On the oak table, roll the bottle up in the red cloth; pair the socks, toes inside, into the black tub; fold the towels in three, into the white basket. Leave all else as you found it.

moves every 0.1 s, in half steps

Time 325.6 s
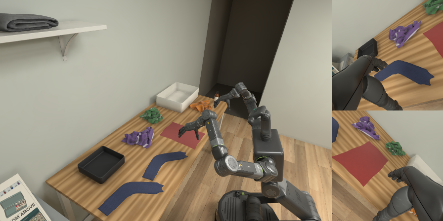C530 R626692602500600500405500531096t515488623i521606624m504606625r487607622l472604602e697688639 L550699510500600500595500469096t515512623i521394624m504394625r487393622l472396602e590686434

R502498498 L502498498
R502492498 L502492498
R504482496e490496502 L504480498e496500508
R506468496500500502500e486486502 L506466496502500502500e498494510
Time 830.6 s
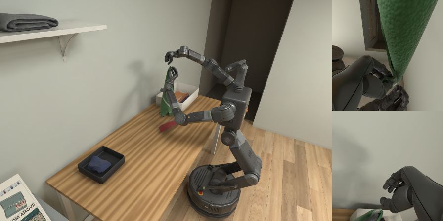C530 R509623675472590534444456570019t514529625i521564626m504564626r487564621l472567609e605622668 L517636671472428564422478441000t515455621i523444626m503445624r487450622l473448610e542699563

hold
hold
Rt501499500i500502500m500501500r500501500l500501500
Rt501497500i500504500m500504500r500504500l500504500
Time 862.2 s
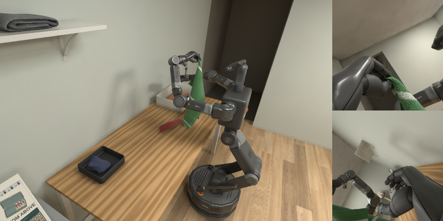C530 R547666700515469406401500485047t515516625i521578626m504578626r487578621l472580609e625661706 L570604630574553541454585474000t515453621i522444626m505446625r487451622l473449610e536664568

L500498494
hold
hold
hold
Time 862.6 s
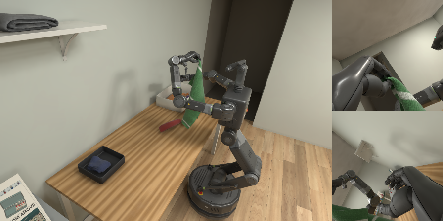C530 R547666700515469406401500485047t515516625i521578626m504578626r487578621l472580609e625661706 L570604630574553541454585474000t515453621i522444626m505446625r487451622l473449610e536664568

hold
hold
R500496496
R496494494502502502500
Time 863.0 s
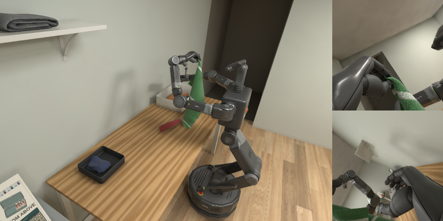C530 R547666700515469406401500485047t515516625i521578626m504578626r487578621l472580609e625661706 L570604630574553541454585474000t515453621i522444626m505446625r487451622l473449610e536664568

R490492492502506506500
R482490492502510508500 L502498496
R476488491502516510500
R468484491504520512500
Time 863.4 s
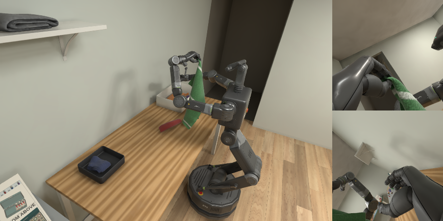C530 R543665700510471405401496490047t515516625i521578626m504578626r487578621l472580609e624661706 L570604630574553541454585474000t515453621i522444626m505446625r487451622l473449610e536664568

R462480489506524516500
R456478489508526516500
R452476487510530518500
R446472487512534518500
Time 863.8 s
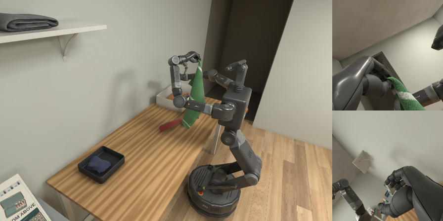C530 R534662698497476403401485507047t515516625i521578626m504578626r487578621l472580609e624659706 L570604630574553541454585474000t515453621i522444626m505446625r487451622l473449610e536664568

R442468485514536518500
R440466485516540516500
R438468483518542514500
R438466483520542514500
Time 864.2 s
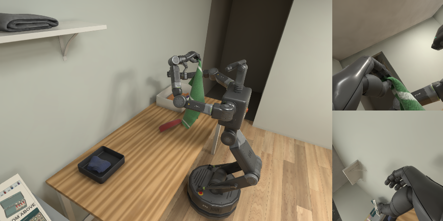C530 R522656696475485404408473529047t515516625i521578626m504578626r487578621l472580609e625655705 L570604630574553541454585474000t515453621i522444626m505446625r487451622l473449610e536664568

R438468481524542509500
R440468479528544507500
R443468475532544503500
R449472473534542499500e510480500
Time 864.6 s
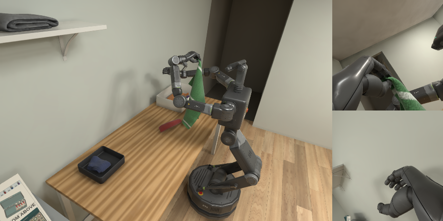C530 R509652693449499414421461547047t515516625i521578626m504578626r487578621l472580609e626650705 L570604630574553541454585474000t515453621i522444626m505446625r487451622l473449610e536664568

R455474471538540493500e508480500
R463478469542536489500
R473482465546532485500
R481486462550530481500
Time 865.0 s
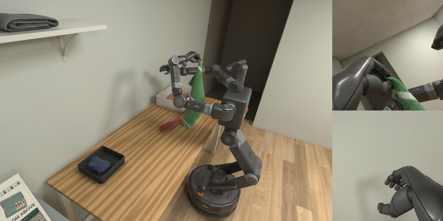C530 R501649689433520429430453553047t515516625i521578626m504578626r487578621l472580609e627646705 L570604630574553541454585474000t515453621i522444626m505446625r487451622l473449610e536664568

R489490464552528479500
R495496474549526475500e500482494
R498504486547522469500e492484490
R500516498543518461500e484488486
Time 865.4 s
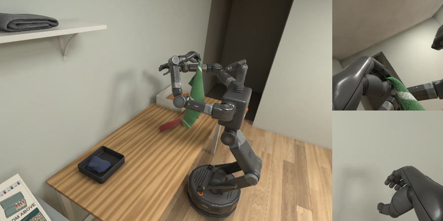C530 R499649685428554456431447549047t515516625i521578626m504578626r487578621l472580609e628642704 L570604630574553541454585474000t515453621i522444626m505446625r487451622l473449610e536664568

R504528502539512455500e476496485
R510536498531504449500e470506483
R520540486525492447500e468504481
R531542469521478448500e468508481
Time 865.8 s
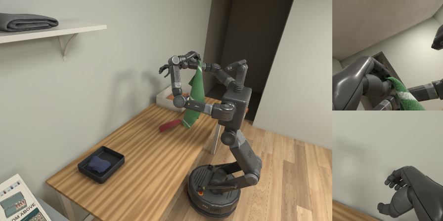C530 R501657685448581472417461541047t515516625i521578626m504578626r487578621l472580609e623642701 L570604630574553541454585474000t515453621i522444626m505446625r487451622l473449610e536664568

R545538457517464448500e470508481
R555530445511454452500e468508481
R561520437507446456500e468508479
R567510432503438464500
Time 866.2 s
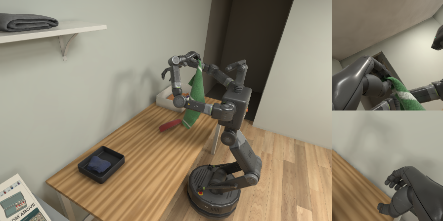C530 R511664676485594470402488513047t515516625i521578626m504578626r487578621l472580609e617643698 L570604630574553541454585474000t515453621i522444626m505446625r487451622l473449610e536664568

R571502432499432470500
R573496438497430476500
R571486442494430482500
R567482450492432488500
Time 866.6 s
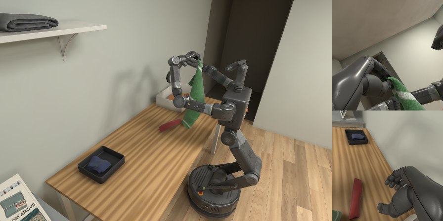C530 R526663664515594469405505469047t515516625i521578626m504578626r487578621l472580609e613645695 L570604630574553541454585474000t515453621i522444626m505446625r487451622l473449610e536664568

R565478457488434494500
R559476465488438498500
R553476473486444500500e484502484
R548478479486450502500
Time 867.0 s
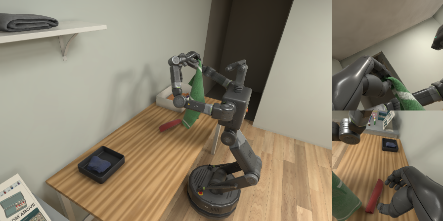C530 R537659656529591471426502433047t515516625i521578626m504578626r487578621l472580609e610647692 L570604630574553541454585474000t515453621i522444626m505446625r487451622l473449610e536664568

R542480485488458504500
R534482487490466504500
R526486491490474502500
R520490494492480502500
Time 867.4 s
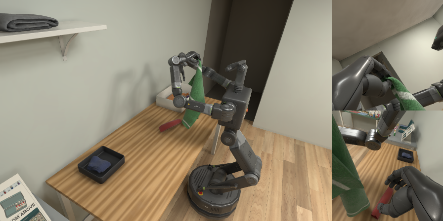C530 R544656654534590472445495417047t515516625i521578626m504578626r487578621l472580609e608647691 L570604630574553541454585474000t515453621i522444626m505446625r487451622l473449610e536664568

R512492496496488502500
hold
hold
hold
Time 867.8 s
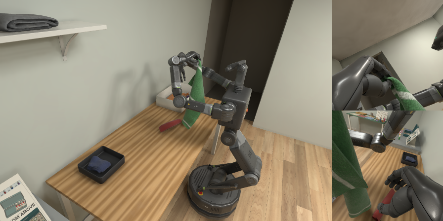C530 R545655654534590472449493414047t515516625i521578626m504578626r487578621l472580609e608648690 L570604630574553541454585474000t515453621i522444626m505446625r487451622l473449610e536664568

R512500492t500501500m500499500l500499500
R520502486i500499500r500499500
R530502481
R536502479t500501500i500498500m500499500l500499500e527506527
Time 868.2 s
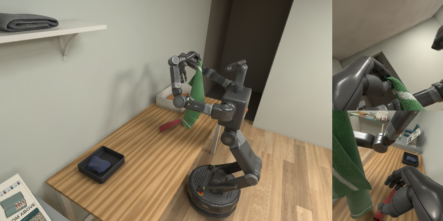C530 R549656652534590472449493414046t515516625i521577626m504577626r487577622l472580609e610649693 L570604630574553541454585474000t515453621i522444626m505446625r487451622l473449610e536664568

R539504475
R541504475r500499500l500499500
R539506473t500501500
R537502475m500499500l500499500
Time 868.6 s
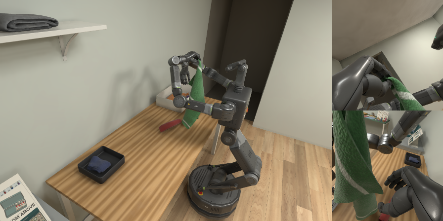C530 R556657647534590472449493414044t515517625i521576626m504576626r487576622l472579609e616651698 L570604630574553541454585474000t515453621i522444626m505446625r487451622l473449610e536664568

R532502479
R528502483
hold
R508500494
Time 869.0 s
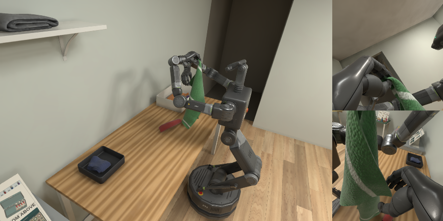C530 R560658645534590472449493414043t515517625i521576626m504575626r487576622l472578609e619653701 L570604630574553541454585474000t515453621i522444626m505446625r487451622l473449610e536664568

hold
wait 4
Rt500506500i500492500m500494500r500494500l500495500
Rt500512500i500487500m500488500r500489500l500489500
Rt500512500i500485500m500487500r500488500l500489500
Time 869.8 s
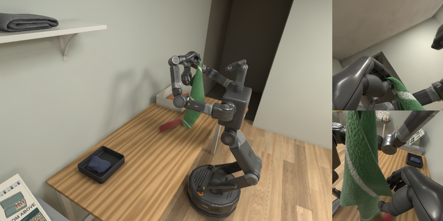C530 R560658645534590472449493414033t515522625i521569626m504570626r487571622l472573609e619653701 L570604630574553541454585474000t515453621i522444626m505446625r487451622l473449610e536664568

Rt500512499i500492499m500488499r500488500l500488500
Rt499505499i500494499m500494499r500495500l501494500
Rt499503500m500496500r500495500l501495500
Rt500502500m500499500
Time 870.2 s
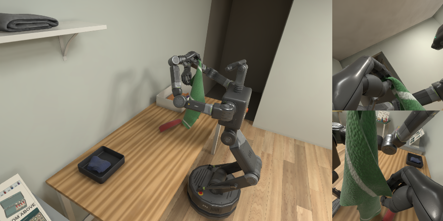C530 R560658645534590472449493414012t515532624i521559625m504559625r487561622l473562609e619653701 L570604630574553541454585474000t515453621i522444626m505446625r487451622l473449610e536664568

Rt500503500
Rt501506498i500496499m500498499
Rt500501500i500500501m500499500
Rt500503500i500496500m500495500r500495500l500494500
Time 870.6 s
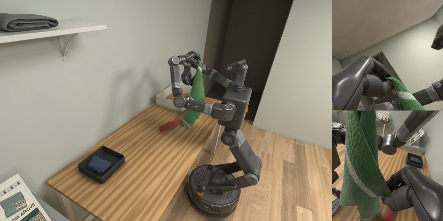C530 R560658645534590472449493414006t516537623i521556625m504557625r487559622l473561609e619653701 L570604630574553541454585474000t515453621i522444626m505446625r487451622l473449610e536664568

Ri500496500
Rt500503501i500494500m500495500r500495500l500494500
Rt500503500i500495500m500495500r500494500l500494500
Rt500505500i500494499m500495500r500495500l500494500
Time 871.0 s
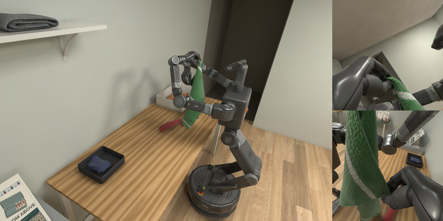C530 R560658645534590472449493414002t515536625i521554626m504553626r487553622l472554610e619653701 L570604630574553541454585474000t515453621i522444626m505446625r487451622l473449610e536664568

Rt500507500i500493498m500494500r500494500
Rt501512496i499492497m500496498
Rt503530488i498482493m501491495
Rt506544475i496473487m502486492
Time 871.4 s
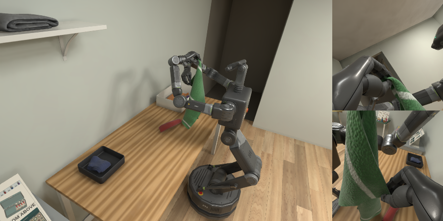C530 R560658645534590472449493414000t515537625i520552626m504551626r487547622l473549610e619653701 L570604630574553541454585474000t515453621i522444626m505446625r487451622l473449610e536664568

Rt507547472i498471485m502485492
hold
hold
hold
hold
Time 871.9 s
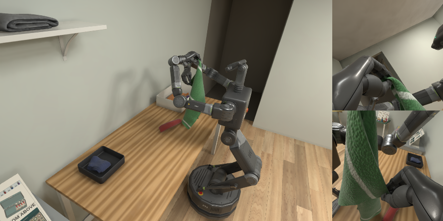C530 R561658645534590472449493414000t515538625i521550626m502550626r487547622l473549610e619653701 L570604630574553541454585474000t515453621i522444626m505446625r487451622l473449610e536664568

hold
hold
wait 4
R504494502500504500500 L500498494500496502500
R508488508502508502500 L498496490500490502500
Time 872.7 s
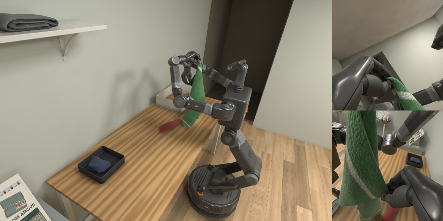C530 R561657645534590472449493415000t515538625i521550626m502550626r487547622l473549610e619653701 L570604630574553542454585473000t515453621i522444626m505446625r487451622l473449610e536664567

R512484516502512504500 L494494484498484502500
R516482518504514506500 L494494482498482502500
R516482520504516506500 L494494482498480504500
R516480522504518508500 L494494480498478504500
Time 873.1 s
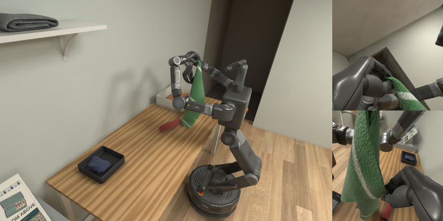C530 R563655648529591471441493419000t515538625i521550626m502549626r487547622l473549610e624651705 L568604628567555549456583467000t515453621i522444626m505446625r487451622l473449610e534664562

R517480524504518508500 L492492480496476504500
R519476524504520508500 L490492478496474504500e487486444
R519474524504520508500e542484517 L490492478496472506500e489482442
R517474524504522508500 L490492478496472506500
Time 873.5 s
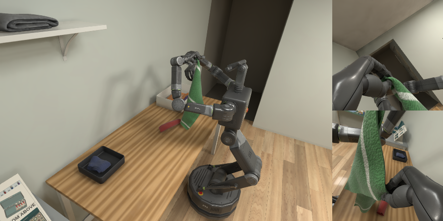C530 R565651653520593470432492427000t515538625i521550626m502549626r487547622l473549610e632650708 L565603625556558558459581458000t515453621i522444626m505445625r487451622l473449610e531662552

R516474520504522508500 L490490478496472504500
R514474518504522508500 L488492480494470504500
R512472516504522508500 L488492480494470504500
R510468514504522508500 L488490478494470504500
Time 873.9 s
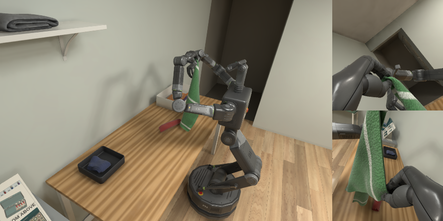C530 R568646657511595471422490438000t515538625i521550626m502548625r487547622l473549610e639647711 L562602622542562566466578448000t516453621i522444626m505445625r487451622l473449610e530658542

R510464514506524510500 L486490478494468502500
R512462514506526510500 L484490478492466502500
R510460514506528510500 L484490478492464502500
R510458514506528510500 L484490478490464504500
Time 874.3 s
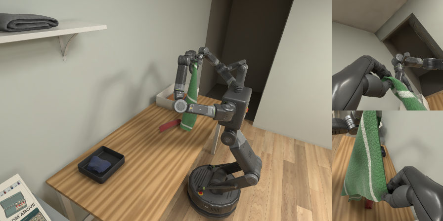C530 R569640660500596473414487451000t515538625i521550626m502548625r487547622l473549610e645644711 L558600618527566570477575438000t516453621i522444626m505446625r487451622l473449610e531654532

R508456512506528510500 L482490478490464504500
R506454512506528512500e526472497 L480490480490462502500
R504456510506528512500e524470495 L480490482492462502500
R504454508506528512500 L482488482492462502500
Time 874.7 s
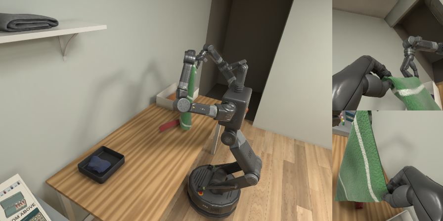C530 R569631663489597479407482467000t515538625i521550626m502548625r487547622l473549610e650639711 L553599615508571570493571430000t516453621i522444626m505446625r487451622l473449610e533647523

R502456506506528510500 L482488482492464502500
R502456504506528510500 L482490484492466500500
R498458502506526510500 L480490486492466500500
R498458500504526510500 L478490486492466500500
